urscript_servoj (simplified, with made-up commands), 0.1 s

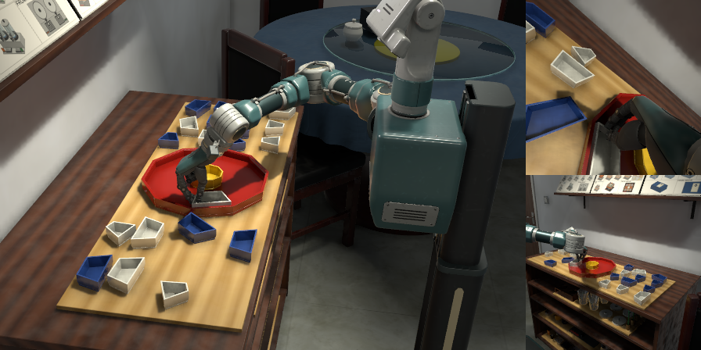R joints 72 58 -82 116 51 -73 64, 522 -173 54, -11 0 -99, 99 -3 -11, 0, tips 14 40 125, 24 54 126, 6 54 125, -10 43 56, -22 41 51. Torso joints 657. Base. Camera 174 1240 944, 11 -86 -49, -99 -14 3
servoj([1.2583, 1.0051, -1.4329, 2.0186, 0.8874, -1.2754, 1.1208])
rq_move(255)
set_thumb([0.014, 0.040, 0.125])
set_index([0.024, 0.054, 0.126])
set_middle([0.006, 0.054, 0.125])
set_ring([-0.010, 0.043, 0.056])
set_little([-0.022, 0.041, 0.051])
set_torso([0.657])
set_base([0.000, 0.000, 0.0000])

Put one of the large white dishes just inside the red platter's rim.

servoj([1.2620, 1.0041, -1.4306, 2.0168, 0.8935, -1.2790, 1.1173])
set_thumb([0.014, 0.039, 0.125])
set_index([0.023, 0.055, 0.126])
set_middle([0.006, 0.055, 0.125])
set_ring([-0.010, 0.042, 0.056])
set_little([-0.021, 0.041, 0.052])
set_base([0.000, 0.000, -0.0001])
